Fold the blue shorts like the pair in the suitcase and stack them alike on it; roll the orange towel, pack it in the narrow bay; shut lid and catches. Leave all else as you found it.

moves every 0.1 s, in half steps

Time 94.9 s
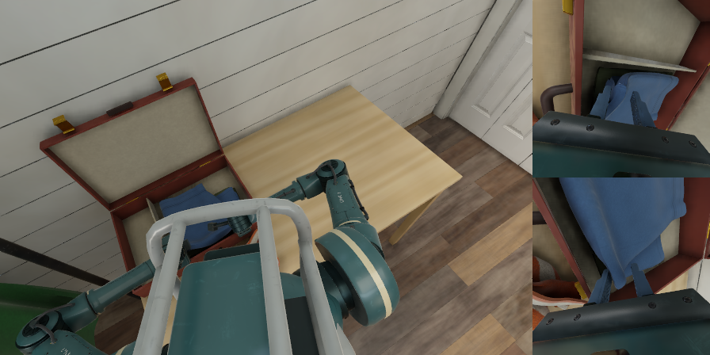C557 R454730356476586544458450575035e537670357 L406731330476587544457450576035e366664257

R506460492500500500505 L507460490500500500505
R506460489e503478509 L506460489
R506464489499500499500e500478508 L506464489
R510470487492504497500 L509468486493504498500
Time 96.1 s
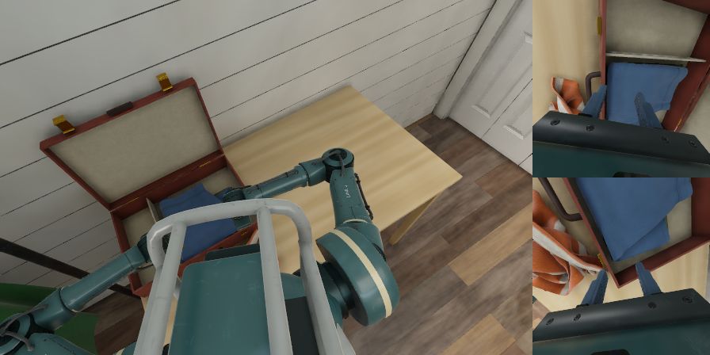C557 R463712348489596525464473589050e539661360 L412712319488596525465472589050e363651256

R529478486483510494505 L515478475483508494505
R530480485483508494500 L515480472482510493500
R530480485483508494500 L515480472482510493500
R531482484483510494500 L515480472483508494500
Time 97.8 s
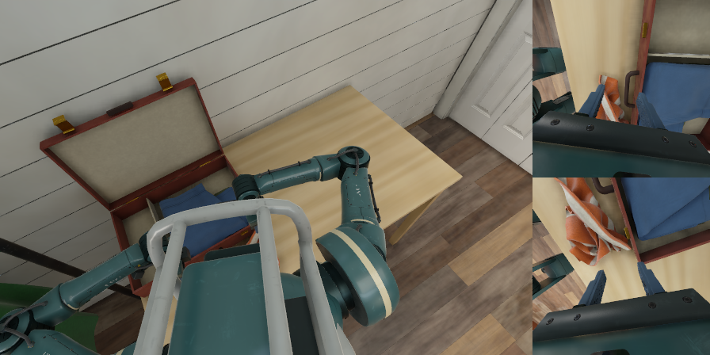C557 R476707339500600500460500592056e548660359 L423709303500600500467500594056e363651258

R494522494500476500496 L524534485500486500496
R496522493500476500500 L523534486500486500500
R496524493500474500500 L524534485500486500500
R494522494500474500500 L524534485500484500500
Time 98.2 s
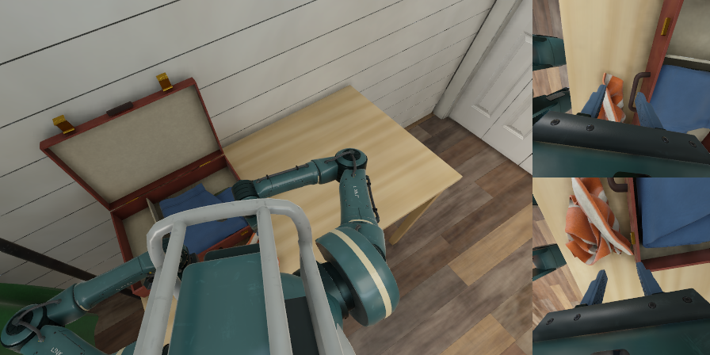C557 R475712338500600500444500583052e547662359 L428717300500600500457500590052e365656260

R494522494500474500496 L524534485500484500496
R494522494501474499500 L524534485500486500500e508518511
R494522494500474500500 L524534485500486500500
R494522494500476500500 L521534485500486500500
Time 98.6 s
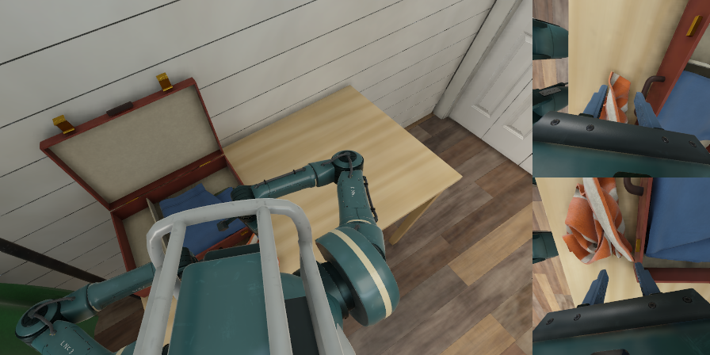C557 R474717337500600500429500571048e545663358 L434724297500600500447500585048e367660263

R496522493500476500496 L524534485501486499496
R494522491501474501500 L524534485501484499500
R494520494501476501500 L521532485500486500500
R497512497500486500500 L514520492500492500500
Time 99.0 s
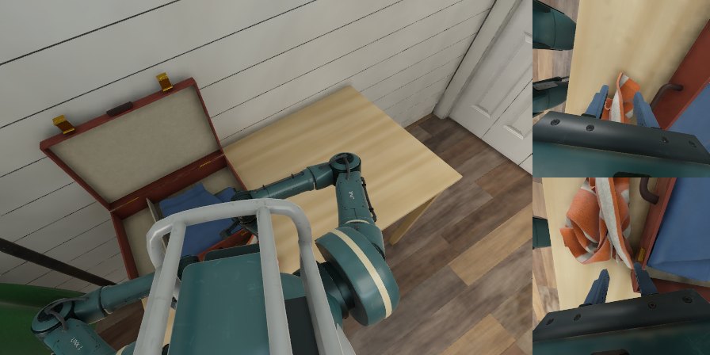C557 R473721336500600500418500557044e544665358 L439731294500600500438500579044e370666264

hold
hold
R500500500500500500500
L499502501
L500516503500498500500
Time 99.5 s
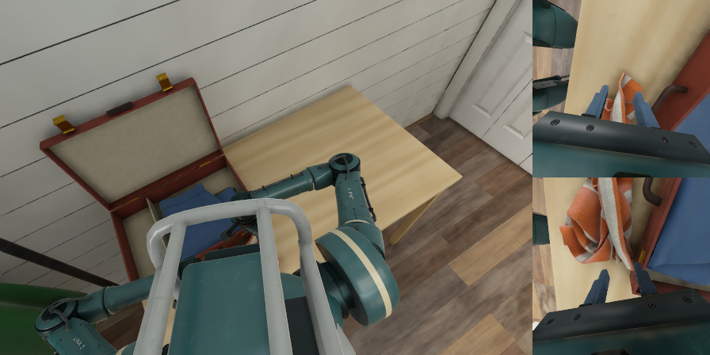C557 R473722336500600500416500555044e544665358 L439732294500600500437500578044e370667264

L501532504500494500500
L503540506500494500500
L503538506500494500500
L503536506500494500500
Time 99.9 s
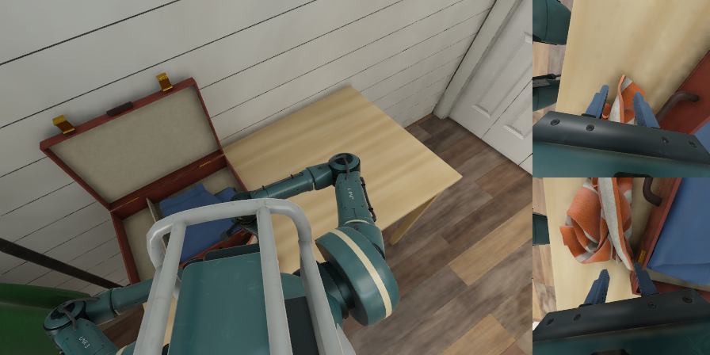C557 R473722336500600500417500555044e544665358 L440740295500600500434500575044e372671264

L503534506501494501500
L504530504500494500500
L503526503500494500500
L501522504500494500500
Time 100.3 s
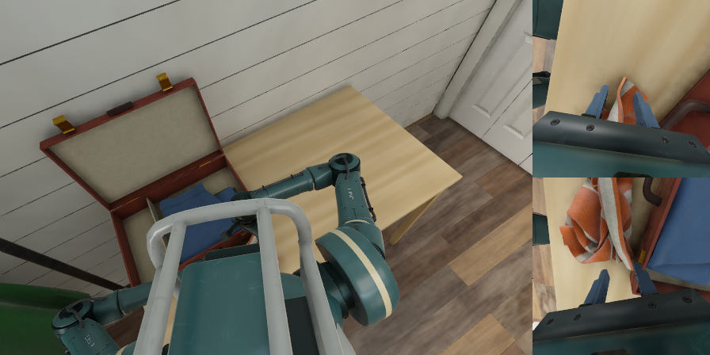C557 R473722336500600500417500555044e544665358 L440746295500600500431500572044e374675264

L500518503500494500500
L500512503500492500500
L501508501
L501502501500496500500
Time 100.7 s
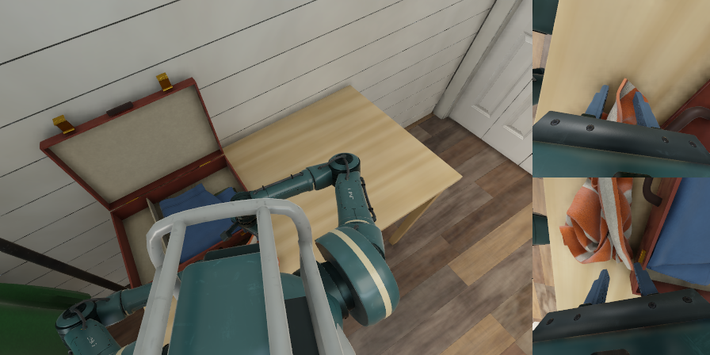C557 R473722336500600500417500555044e544665358 L441749296500600500428500569044e375677264

L500500500
hold
L500500500500500500493
hold
